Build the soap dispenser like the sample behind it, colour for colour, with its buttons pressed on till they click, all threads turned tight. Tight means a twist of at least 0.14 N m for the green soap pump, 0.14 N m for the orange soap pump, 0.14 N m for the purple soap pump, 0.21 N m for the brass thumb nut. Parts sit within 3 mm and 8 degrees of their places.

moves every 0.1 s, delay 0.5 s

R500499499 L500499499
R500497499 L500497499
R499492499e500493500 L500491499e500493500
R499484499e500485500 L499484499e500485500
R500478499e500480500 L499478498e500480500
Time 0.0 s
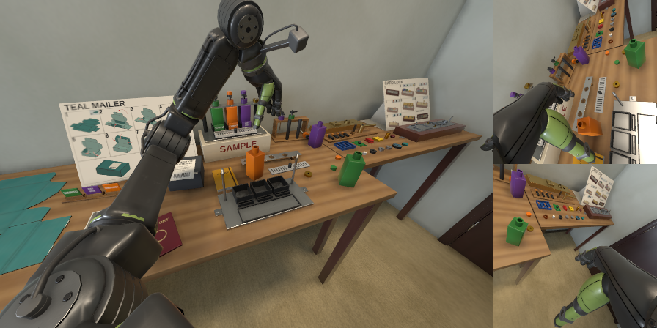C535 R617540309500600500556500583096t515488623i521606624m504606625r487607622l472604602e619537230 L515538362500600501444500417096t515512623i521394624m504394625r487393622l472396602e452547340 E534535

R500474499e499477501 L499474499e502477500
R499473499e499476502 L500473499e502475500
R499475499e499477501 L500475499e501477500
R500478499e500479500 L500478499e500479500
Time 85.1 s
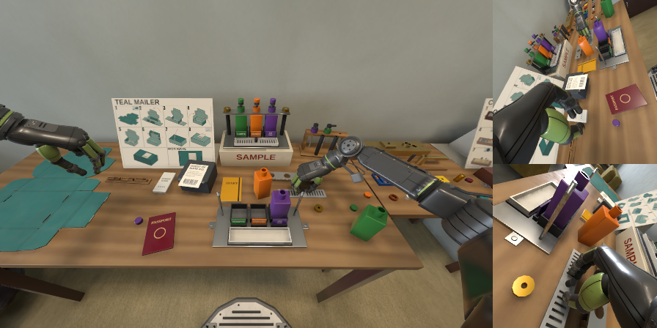C544 R556627348498600500400498502030t515522624i523568625m507567625r490540566l478539560e613574284 L400573323500600501412501453014t515468624i523439626m507439625r490460566l479461559e367552246 E500543

Rt500505500i500495500m500495500
Rt500505500i500495500m500495500
Rt500500499i500497500m500499500
Rt500506498i500498499m499498499
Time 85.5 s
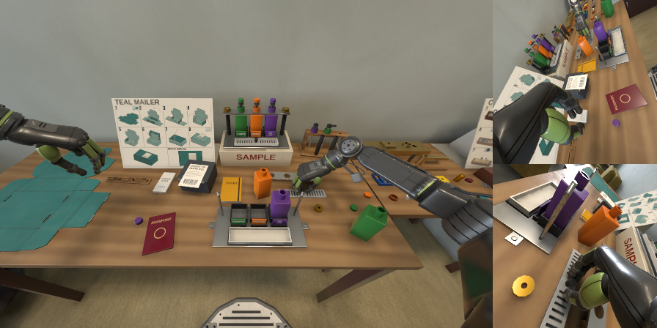C544 R556627348498600501400498502017t515529624i523562625m507560625r490540566l478539560e613574284 L400573323500600501412501453014t515468624i523439626m507439625r490460566l479461559e367552246 E500543

Rt501512496i499496498m499496497r500500497l501500498
Rt502516495i499494497m499494496
R501497499t501510497i499495498m500497498r500500497l501500497
R501489499t501508498i499494498r500500497
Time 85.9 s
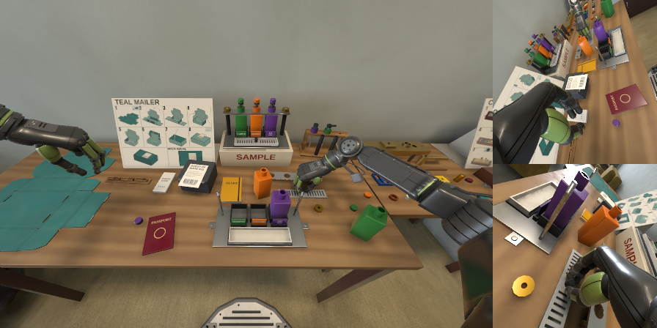C544 R556627348498600501400498502007t515533625i524557626m507554626r490540566l478539560e613574284 L400573323500600501412501453014t515468624i523439626m507439625r490460566l479461559e367552246 E500543

R500478499i498493498m500500501r500500497l501500498
R499464498r500500497l500500498e504485500
R498453497e504480501
R496445494i498491497m500498499r500500497l500500498e504477501
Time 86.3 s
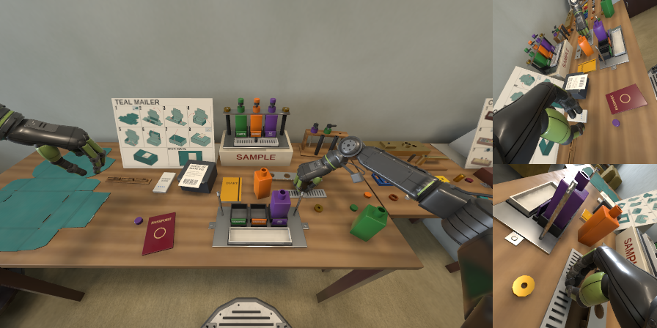C544 R556627348498600500400498502004t515536624i524558625m506552624r490540564l479539558e613574284 L400573323500600501412501453014t515468624i523439626m507439625r490460566l479461559e367552246 E500543

R493442491t501509497l500501498
R487446486t501510497i498490497r500501498l500501498
R480454480500500501500t501512496i498490496m500498499l500501498
R474469473t501513496r499501499
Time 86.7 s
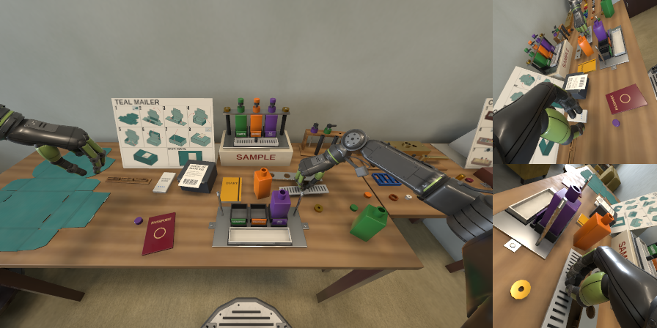C544 R556618348497600501400497502004t515536624i524559626m506552624r490540560l479539555e614571284 L400573323500600501412501453014t515468624i523439626m507439625r490460566l479461559e367552246 E500543

R469484468i498489496m500497499r499501499l500501499
R463493463
R459498459t501511497i498490497m500498500r500502499e500496501
R458500458t501508498i498491497m500499500 Le501499500
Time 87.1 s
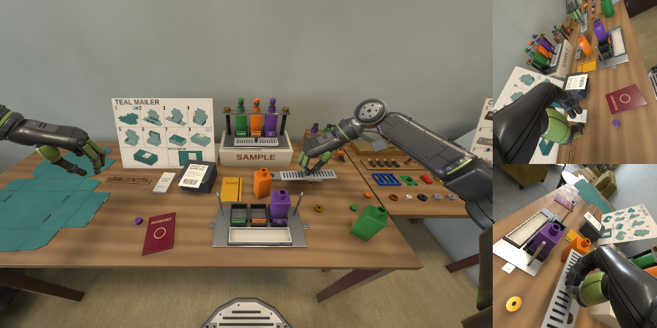C544 R552595344497600501400497502003t515536624i524558626m506551624r491540558l479540553e615562284 L400573323500600501412501453014t515468624i523439626m507439625r490460566l479461559e367552246 E500543

R459501459t501510497
R463508463t502512496i498490496m500498499
R470520469t502511496m500499499
R478534476t502512496m500498499
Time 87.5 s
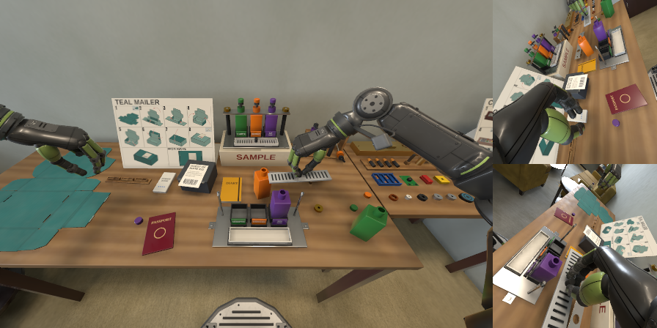C544 R540586333497600501400497502003t515537624i524558626m506551624r490542557l478541551e616559284 L400573323500600501412501453014t515468624i523439626m507439625r490460566l479461559e367552246 E500543

R484546482t502513496i497489496
R490551488t502512496i497490496
R496549493t502513496i497489496
R499538497
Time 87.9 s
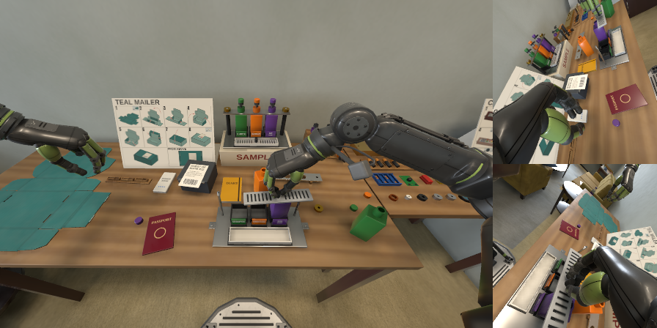C544 R520588314497600501400497502003t515536624i524558626m506551625r490543556l478542551e613557287 L401573323500600501412501453014t515468624i523439626m507439625r490460566l479461559e367552246 E500543

R500525499
R501512499t502511496i498489496m500499499
Rt501509497i499490496m501500500
hold
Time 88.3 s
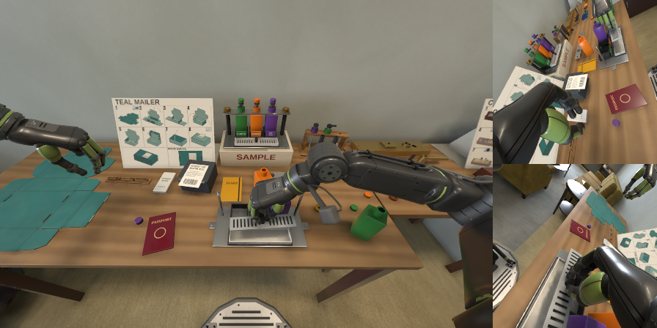C544 R512606306497600501400497502003t515536624i524558626m506551625r490543556l478542551e610566289 L401573323500600501412501453014t515468624i523439626m507439625r490460566l479461559e367552246 E500543

hold
R501499500499501500500
R501501501498502501500
R502502501498502501500
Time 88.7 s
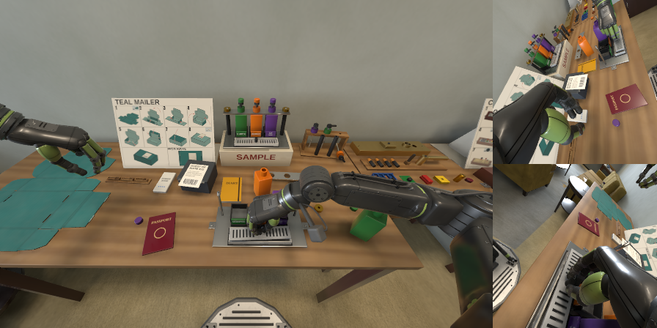C544 R511619305496600501400496502003t515536624i523558626m506551625r490543556l478542551e610573288 L401573323500600501411501453014t515468624i523439626m507439625r490460566l479461559e367552246 E500543

R502502501498502501500
R501502500499502501500
R501503500
R501504499
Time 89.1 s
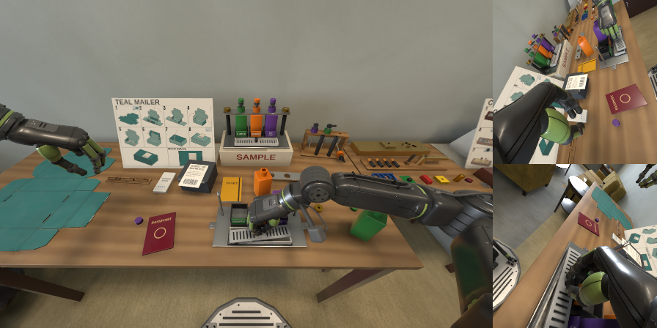C544 R511619305496600500400496502003t515536624i525557625m507552625r490543556l478542551e610573288 L401573323500600501412501453014t515468624i523439626m507439625r490460566l479461559e367552246 E500543

R501504499
R501505499
R501508499t503511497
R502507499t503513496i497490496
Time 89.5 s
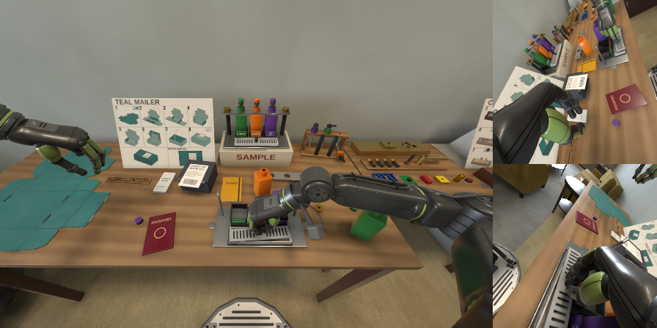C544 R512620306495600498400495505003t515536624i525557625m507552625r490543556l478542551e610573287 L401573323500600501412501453014t515468624i523439626m507439625r490460566l479461559e367552246 E500543

R502506499t504514495m500499499
Ri497489496m500499500
Ri497490497
Rt504513496i497490496
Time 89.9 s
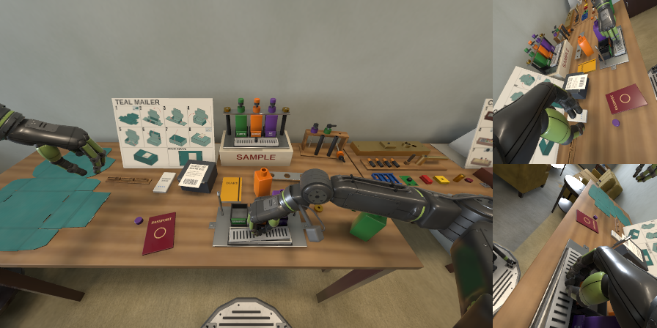C544 R511622306495600498400495506003t514536624i525557625m507551625r490543556l478542551e610574287 L400573323500600501412501453014t515468624i523439626m507439625r490460566l479461559e367552246 E500543

R501503499
R501501499
R501498499
R501496499
R501496499
Rt503511497i498489496m499500500
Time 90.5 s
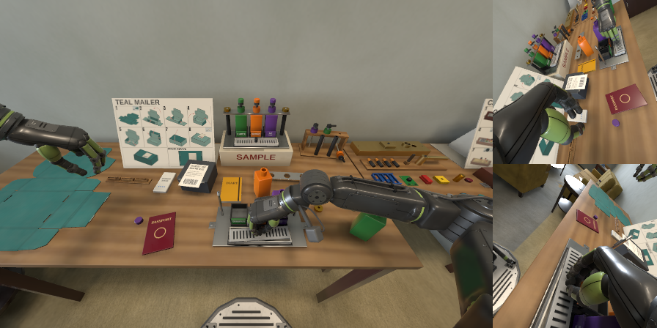C543 R511622306494600498400495506003t514536624i524558626m507551625r490543556l478542551e610575287 L400573323500600501412501453014t515468624i523439626m507439625r490460566l479461559e367552247 E500543

Rt503508498i498490497m500501500
hold
hold
R501499500500499500500
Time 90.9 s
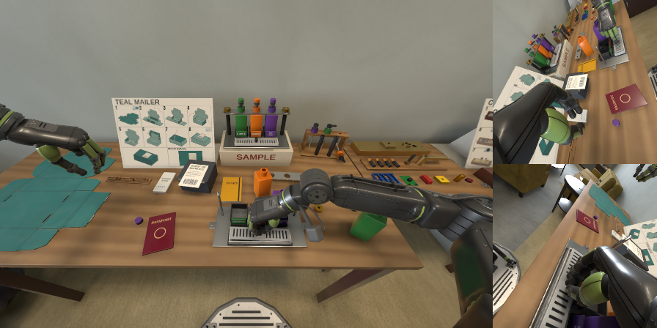C544 R511621306495600498400495506003t515536624i523558625m507551625r490543556l478542551e610574287 L400573323500600501412501453014t515468624i523439626m507439625r490460566l479461559e367552246 E500543

R501499500500497500500
R501499499500497500500
R501500499501498500500
R501502500
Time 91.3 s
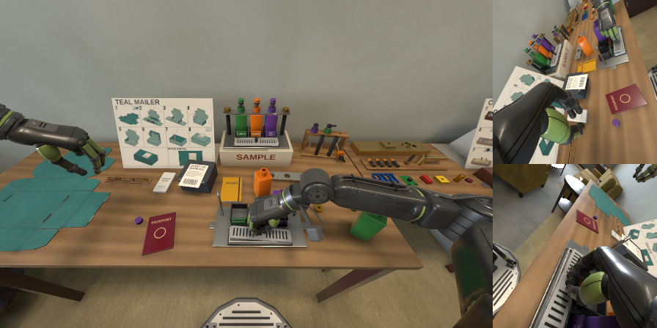C544 R512621306495600498400495506004t515536624i523558626m506551625r490543556l478542551e610574287 L401573323500600501412501453014t515468624i523439626m507439625r490460566l479461559e367552246 E500543

R501504499500499500500
R501506499
R501508499t502510497i498489496
R501509498t502511497
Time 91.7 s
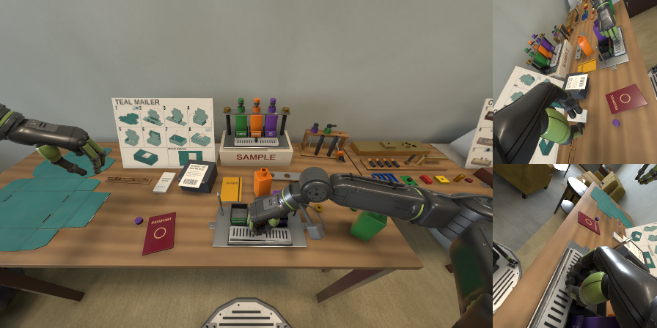C544 R512621306495600498400495502004t516536624i523558626m506551625r490543556l478542551e610574287 L401573323500600501412501453014t515468624i523439626m507439625r490460566l479461559e367552246 E500543

Rt501513496i499492497m499496498
Rt501514495i499491497m499495497
hold
R501508499m500497499
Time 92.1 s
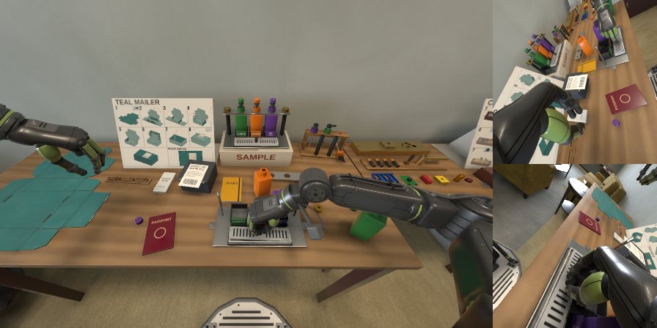C544 R511622306495600498400495501004t516536624i523558626m506551624r490543556l478542551e610575287 L401573323500600501412501453014t515468624i523439626m507439625r490460566l479461559e367552246 E500543

R501504499
R501494499t501507498i498492497m500501501
R501490499
R501490499e501492502
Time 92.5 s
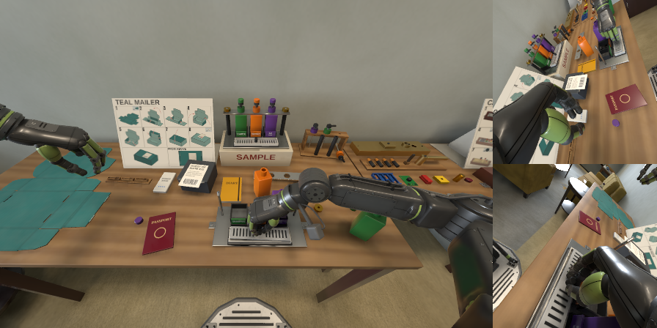C543 R511622307495600498400495501001t515538623i524559626m505548623r490543556l478542551e609575288 L400573323500600501412501453014t515468624i523439626m507439625r490460566l479461559e367552247 E500543

hold
hold
hold
hold
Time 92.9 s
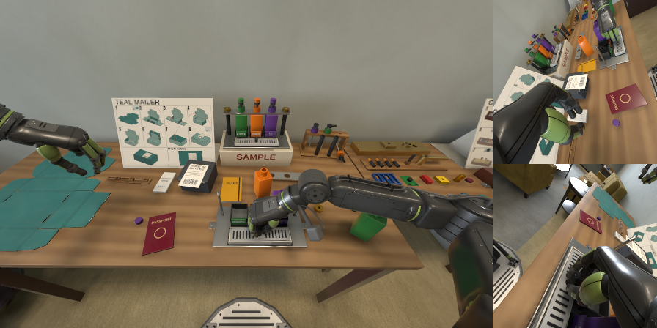C544 R512623306495600498400495501001t515538623i525559626m505548623r490543556l478542551e610575287 L400573323500600501412501453014t515468624i523439626m507439625r490460566l479461559e367552246 E500543

R501499499500501500500
R501499499499502500500
R501499499499503501500
R501499500499504501500
R501501499499503501500
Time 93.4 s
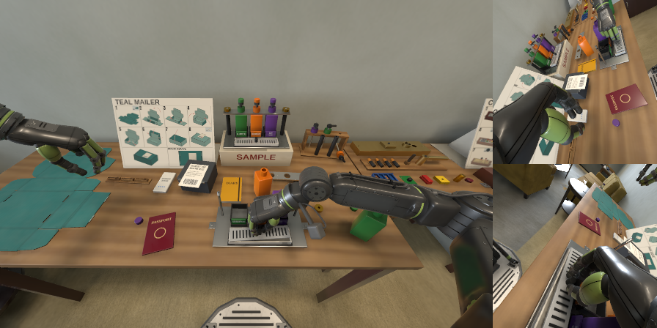C544 R512621306495600498400495501001t514538623i525559626m505548623r490543556l478542551e610573287 L401573323500600501412501453014t515468624i523439626m507439625r490460566l479461559e367552246 E500543

R501502499t503508498m500500499
R501503499
R501504499
R501506499
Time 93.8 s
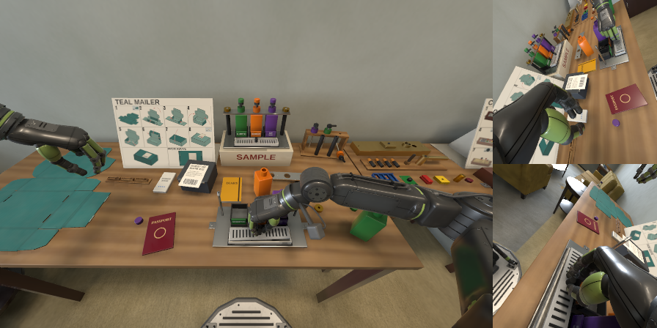C544 R512621306495600497400495504001t514538623i525559626m505548623r490543556l478542551e610573287 L401573323500600501412501453014t515468624i523439626m507439625r490460566l479461559e367552246 E500543

R501506500
R501504499
R501502499t503510497
Rt503508498
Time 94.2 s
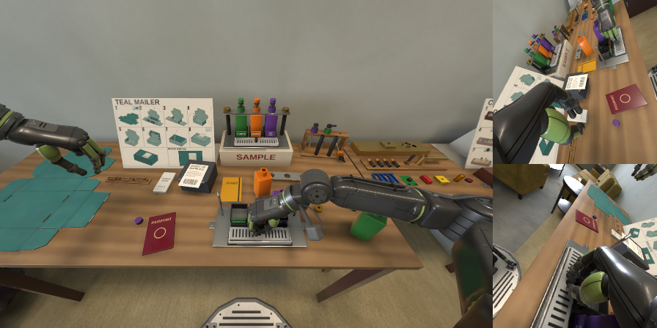C544 R512622306494600496400494507001t515538624i525560626m505548622r490543556l478542551e610574287 L400573323500600501412501453014t515468624i523439626m507439625r490460566l479461559e367552246 E500543

Rt503508497
R501499499t502506498i498494498
Rt501502499i499498499
Rt500499500i500501500m500501500
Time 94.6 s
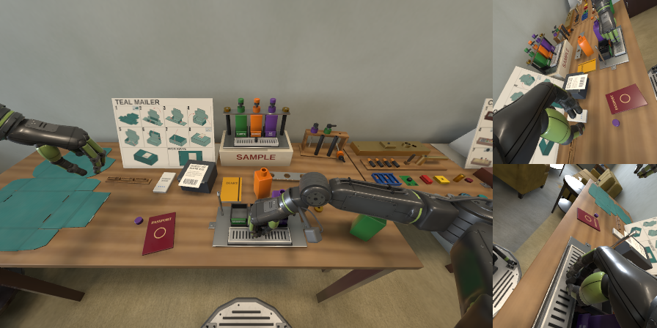C544 R512625306494600496400494507001t515538624i525559626m505548622r490543556l478542551e610575286 L400573323500600501412501453014t515468624i523439626m507439625r490460566l479461559e367552246 E500543

Rt500497500i500503500m500504500
Rt500495500i500505500m500506500
Rt500491500i499507499m500515502r500498504l500500503
Rt500494500i499503499r500499503l500499503
Rm501509502r500498506l501498506
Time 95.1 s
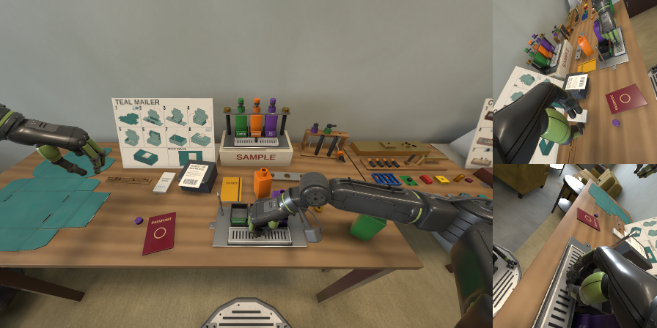C544 R512625306494600496400494507001t515538624i525560626m505548622r490543556l478542551e610575286 L400573323500600501412501453014t515468624i523439626m507439625r490460566l479461559e367552246 E500543

Ri500498500r500500504l500499503
Rt500499501r500500504l500500503
Rr500500502l500500502
Rr500500502
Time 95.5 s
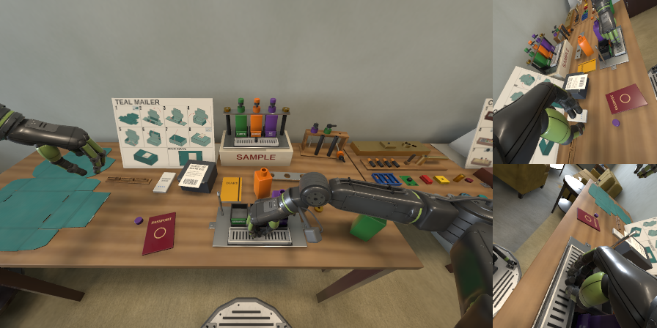C544 R512625306494600496400494507014t515532624i524566626m505556623r490542557l478542552e610575286 L400573323500600501412501453014t515468624i523439626m507439625r490460566l479461559e367552246 E500543

hold
R501498499t500494500i500506500m500506501r500500502l501500501
R501490499t500479499i500518500m500518500r500499501
R501479500t500476499i500523500m500523500r500499501
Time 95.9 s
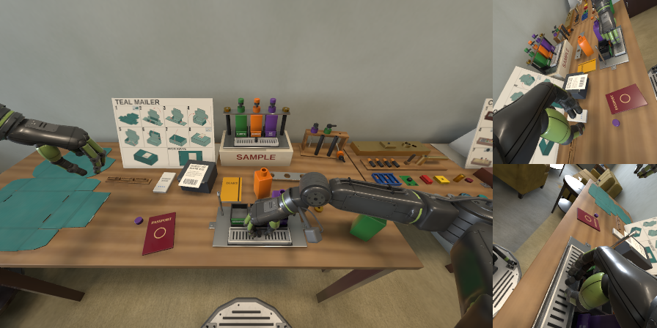C544 R512625306494600496400494507022t515528624i524565625m506565625r490541563l478540557e610575286 L401573323500600501411501453014t515468624i523439626m507439625r490460566l479461559e367552246 E500543

R501465502500502500500t500483500l500499501
R501453505500505500500
R502447512500511499500
R504448522500519499500e500470506
R505458535500529498500
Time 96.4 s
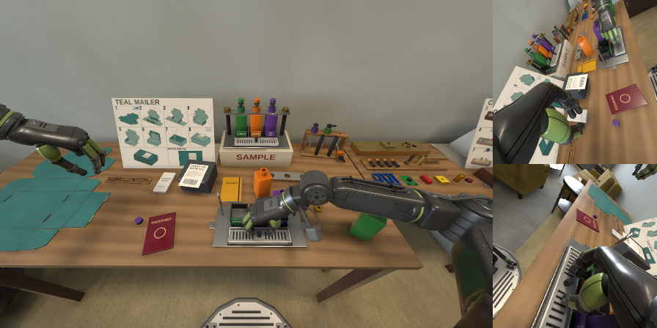C544 R512622306494600496400494507047t515516625i524577626m506577625r490541566l479540559e610575286 L401573323500600501412501453014t515468624i523439626m507439625r490460566l479461559e367552246 E500543

R505470546500538497500
R505482551500542497500
R506491552500543497500
R505499550501541497500
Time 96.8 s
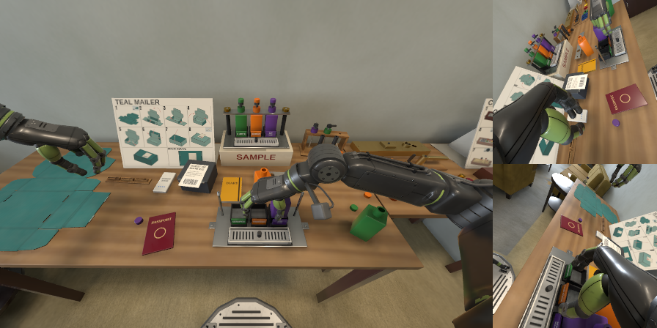C544 R512602311494600497402495519071t515504625i524589625m506589625r490540566l479539560e611566289 L400573323500600501412501453014t515468624i523439626m507439625r490460566l479461559e367552246 E500543

R505505545501538497500
R504510531501527498500
R503513516501514499500
R502509506501506499500
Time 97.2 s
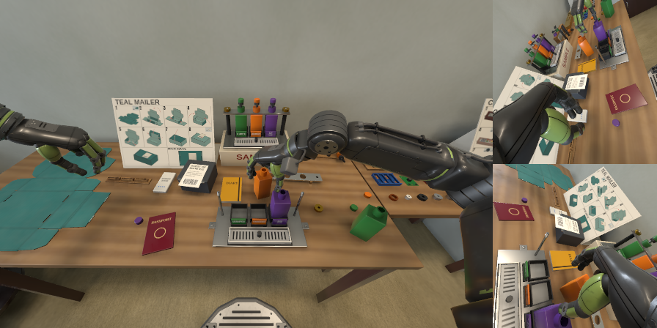C544 R514590331497600499428499569071t515504625i524589625m506589625r490540566l479539560e607556293 L400573323500600501412501453014t515468624i523439626m507439625r490460566l479461559e367552246 E500543

hold
hold
hold
hold
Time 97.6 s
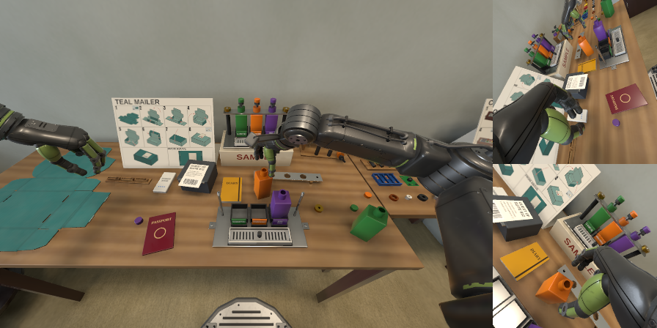C544 R516593348500600500468500595071t515504625i524589625m506589625r490540566l479539560e598554300 L401573323500600501412501453014t515468624i523439626m507439625r490460566l479461559e367552246 E500543

R501500499
hold
R501500498
hold
R501500499
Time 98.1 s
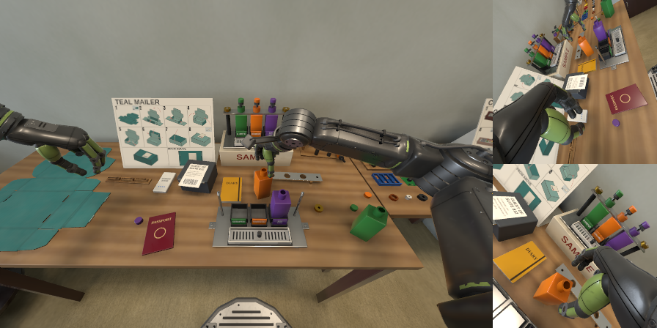C544 R516594349501600501471500596071t515504625i524589625m506589625r490540566l479539560e596555301 L401573323500600501412501453014t515468624i523439626m507439625r490460566l479461559e367552246 E500543

hold
hold
R501506499t500504500i500495500m500495500e500500500
R501514499
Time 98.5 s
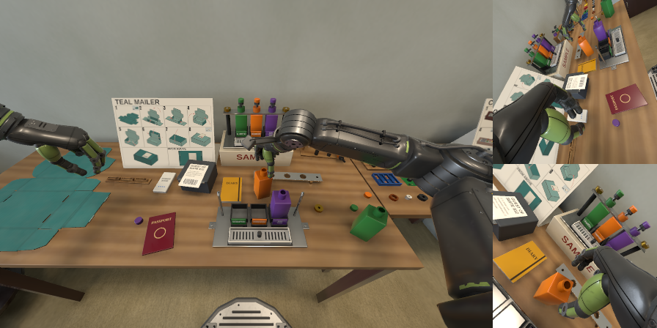C544 R516595349501600501471500596071t515504625i524589625m506589625r490540566l479539560e596555301 L401573323500600501412501453014t515468624i523439626m507439625r490460566l479461559e367552246 E500543

R501520499i500495500m500495500
R501523499t500503500i500495500m500495500
R501521499t500503500i500495500m500495500
R501517499t500503500i500495500m500495500
R501509499t500504500i500495500m500495500
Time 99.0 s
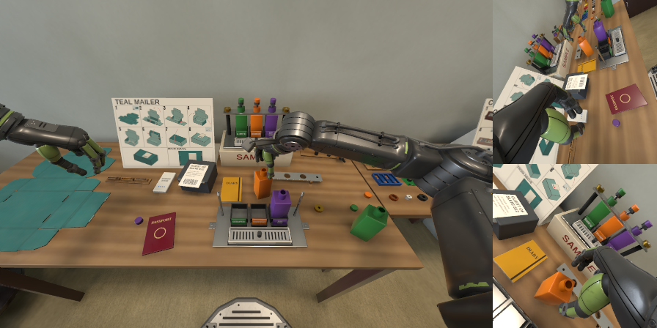C544 R516597349501600501470500596066t515506625i524587625m506587625r490540566l479539560e596555301 L401573323500600501412501453014t515468624i523439626m507439625r490460566l479461559e367552246 E500543

Rt500504500i500495500m500495500
Rt500504500i500495500m500495500
Rt500504500i500495500m500495500
Rt500506500i500498500m500498500
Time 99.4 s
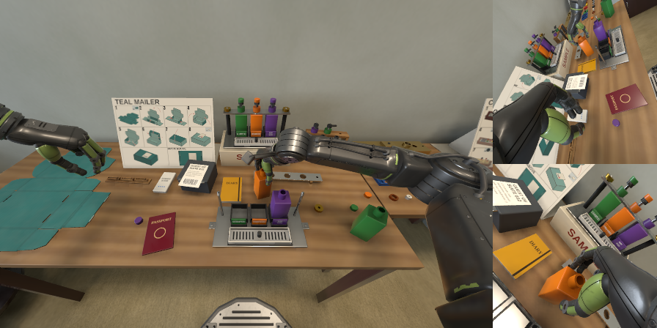C544 R516606349501600501470500596056t515509625i524580625m506580625r490540566l479539560e597560300 L401573323500600501412501453014t515468624i523439626m507439625r490460566l479461559e367552246 E500543

Rt501521497i499492499m500492498r500500498l500501498
Rt503534491i498486496m499486495r500500497l501500497
Rt503537490i498482496m499483494r500500497l501501497
Rt504538489i498479495m499480493r500500497l501501497
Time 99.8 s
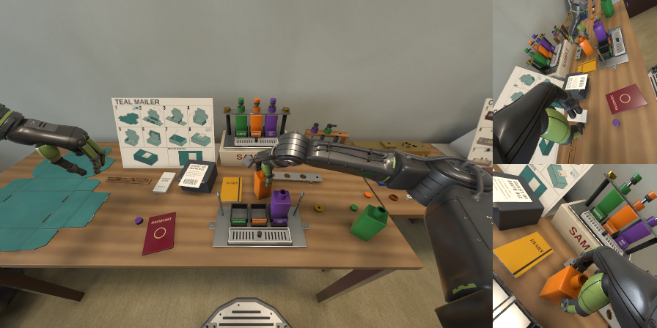C544 R516608349501600501470500596048t515512625i524575625m506575625r490540566l479539560e597562300 L401573323500600501412501453014t515468624i523439626m507439625r490460566l479461559e367552246 E500543

Rr500500497
Rr500500497l500500498
Rt503538488r500500497l500500498
hold
R501498499r500501497l500501498
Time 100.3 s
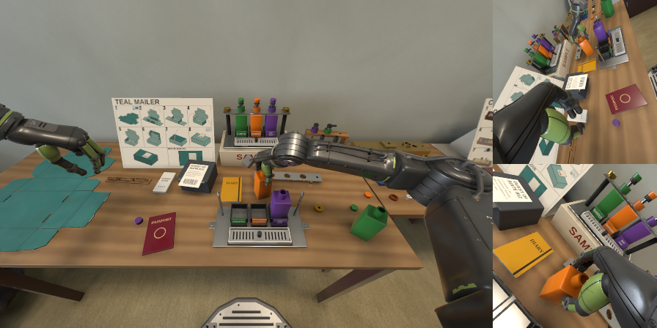C544 R516608349501600501470500596044t515516624i524575625m506574625r490540563l479539557e597562300 L401573323500600501412501453014t515468624i523439626m507439625r490460566l479461559e367552246 E500543

hold
hold
Rr499501499l500501498
hold
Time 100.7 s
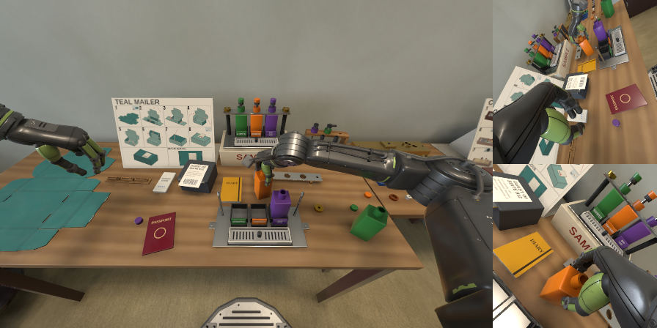C544 R516608349501600501470500596043t515515625i524574625m506574625r490540559l479540554e597562300 L401573323500600501412501453014t515468624i523439626m507439625r490460566l479461559e367552246 E500543

R501494499
R501485499r500502499
R500472499
R500459498500501501500e497477503
R500450497e496470502
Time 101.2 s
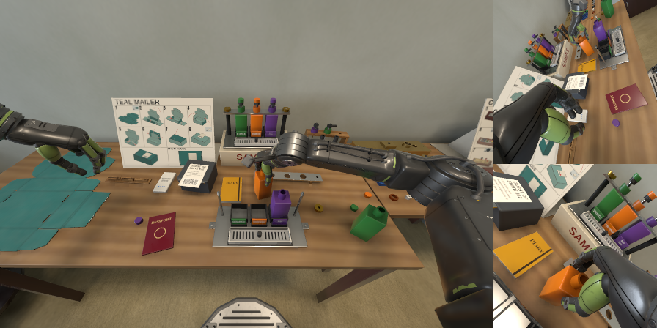C544 R516608349501600501470500596043t515515624i524574625m506574625r490541557l478541552e597562300 L401573323500600501412501453014t515468624i523439626m507439625r490460566l479461559e367552246 E500543

R500446496500501500500
R500453492499502500500
R499466489500504500500 L501498499
R498481481500507500500
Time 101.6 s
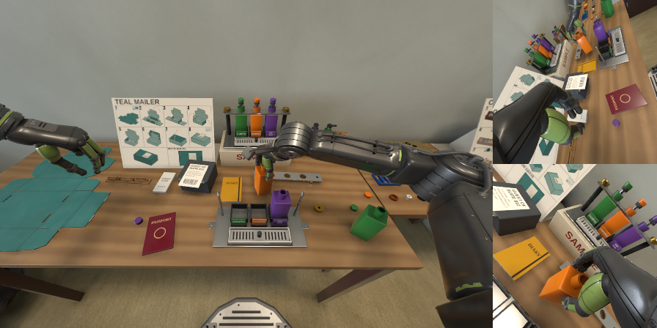C544 R516599349500600501471500596043t515515624i524574625m506574625r490543556l478542550e596559300 L401573323500600501412501453014t515468624i523439626m507439625r490460566l479461559e367552246 E500543

R495491468500511500500
R494498461500513500500
R494500461500513500500
R495506467499511500500
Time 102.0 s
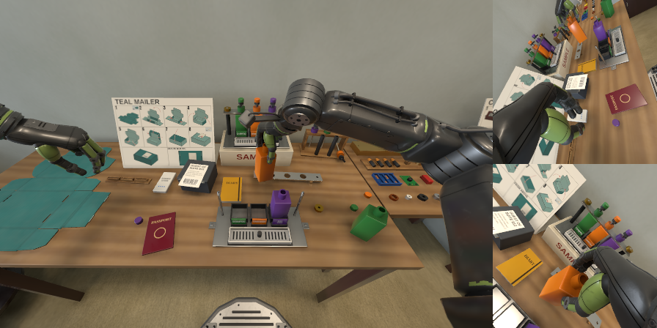C544 R516578346500600500474500596043t515515624i524574625m506574625r490543556l478542550e595547301 L401573323500600501412501453014t515468624i523439626m507439625r490460566l479461559e367552246 E500543

R497515477499508500500e489499505
R499528487499505500500
R500539493
R501540496500501500500
